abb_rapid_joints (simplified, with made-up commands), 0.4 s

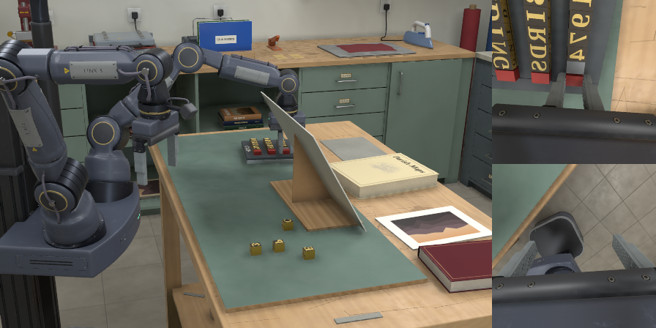R joints 1 -5 -4 90 -20 93 14, 341 -350 1093, -1 0 -100, -35 -94 0, 110. L joints 1 45 -11 57 -14 76 96, 602 323 910, 0 2 -100, 98 19 1, 23. Torso joints 435. Base. Camera 636 -1589 1587, -8 93 -36, 100 9 0
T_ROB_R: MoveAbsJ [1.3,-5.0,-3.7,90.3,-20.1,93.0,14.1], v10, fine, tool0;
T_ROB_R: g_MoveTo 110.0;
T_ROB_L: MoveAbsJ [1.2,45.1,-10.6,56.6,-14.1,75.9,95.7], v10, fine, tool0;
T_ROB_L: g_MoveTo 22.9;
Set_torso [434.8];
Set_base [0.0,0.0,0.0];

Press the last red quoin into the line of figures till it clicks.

T_ROB_R: MoveAbsJ [1.3,-5.0,-3.7,90.2,-20.1,93.1,14.1], v10, fine, tool0;
T_ROB_L: MoveAbsJ [1.0,45.0,-10.8,57.3,-14.4,75.1,96.0], v10, fine, tool0;
T_ROB_L: g_MoveTo 37.9;
